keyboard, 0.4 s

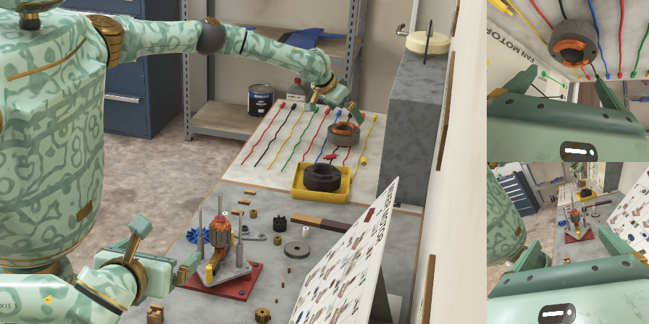R -120 612 855, 26 30 92, 96 0 -28, 110. L 307 729 1714, 53 78 33, -53 1 85, 110. Base. Camera 823, 1 46 89, 100 -2 0

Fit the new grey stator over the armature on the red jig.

L> d2 f13 w7
